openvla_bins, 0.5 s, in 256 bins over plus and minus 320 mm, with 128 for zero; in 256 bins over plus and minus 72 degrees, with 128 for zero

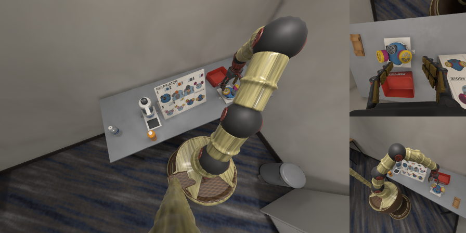R 431 -251 939, 14 36 92, -91 42 -2, 90. Base. Camera 937, 0 -41 -91

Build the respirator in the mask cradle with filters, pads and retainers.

130 123 121 123 117 132 174 128 128 128
